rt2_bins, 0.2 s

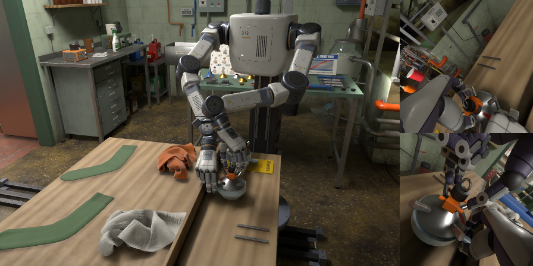R 677 74 23, 14 11 -98, 91 37 18, 13, tips 16 32 124, 23 60 125, 6 60 125, -11 43 56, -22 42 51. L 654 139 119, 1 -1 -100, -22 -98 1, 39, tips 15 -20 124, 24 -74 125, 6 -74 125, -10 -41 66, -21 -39 59. Base. Camera 1494 517 662, -78 -47 -41, -51 86 -2

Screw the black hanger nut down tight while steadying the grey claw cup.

0 128 128 128 128 128 128 255 128 128 128 128 128 128 128 128 128 128 128 128 128 128 128 128 127 128 128 129 185 153 128 128 128 128 128 128 128 128 128 128 128 128 128 128 128 128 128 128
